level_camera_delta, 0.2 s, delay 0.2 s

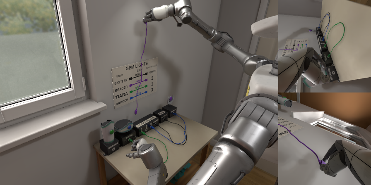R 41 45 1163, -66 27 70, -73 0 -69, 0, tips 17 39 133, 17 62 134, 7 49 67, -11 47 60. L -46 656 704, -70 61 36, -45 0 -89, 16, tips 15 -28 134, 16 -74 135, 7 -47 80, -11 -43 71. Base. Camera 777, 0 41 91, 100 1 0

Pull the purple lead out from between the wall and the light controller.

R500497500500500500499t500528487i506471485m500500500r500500500 L500500500t501500500i500500500m500500500r500500500 B500500500
